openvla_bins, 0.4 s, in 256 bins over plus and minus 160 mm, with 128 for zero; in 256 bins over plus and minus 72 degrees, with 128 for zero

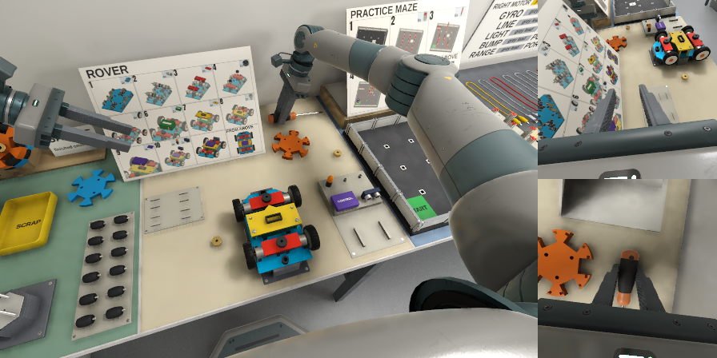R 38 -216 872, -29 63 72, -26 -77 58, 32. L -324 -93 564, 75 20 63, 28 77 -58, 46. Base. Camera 585, 0 -60 -80

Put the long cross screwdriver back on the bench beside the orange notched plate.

128 128 128 128 128 128 95 128 128 128 128 128 128 91 128 128 128
